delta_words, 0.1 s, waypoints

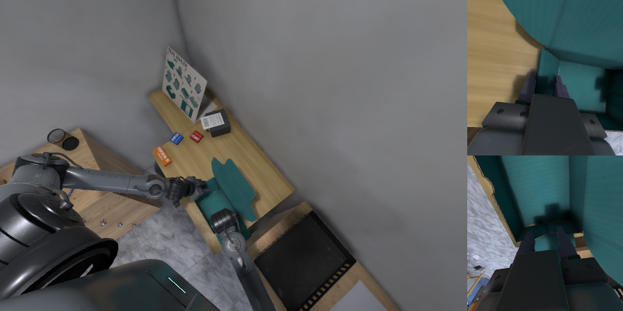R -35 861 33, 0 100 0, 82 0 57, 47. L -135 886 197, 42 88 23, 56 -4 -83, 36. Base. Head 35 68. Camera 941, 0 93 38, 100 0 0

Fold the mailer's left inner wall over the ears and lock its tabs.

R right 2 down 6 near 3 tipnear 1 tipleft 1 open 1 L right 3 down 10 away 7 tipaway 7 ccw 2 tipright 3 close 1 B500500500 E499500
